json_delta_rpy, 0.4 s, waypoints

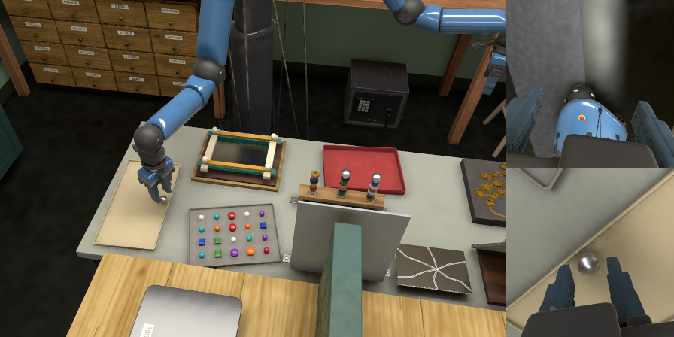R 320 -597 51, 0 0 -100, 36 -93 0, 36. L 547 528 170, 0 0 -100, 57 -82 0, 94. Base. Camera 1187 -816 1078, -58 36 -73, 53 85 0

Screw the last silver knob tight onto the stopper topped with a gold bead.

{"right": {"position": {"x": -0.9, "y": 0.7, "z": -26.5}}, "left": {"position": {"x": -0.1, "y": 0.1, "z": 0.0}, "rotation": {"roll": 0.1, "pitch": 0.0, "yaw": 0.0}}, "base": {"forward": 0.0, "left": 0.1, "turn_left": 0.0}}
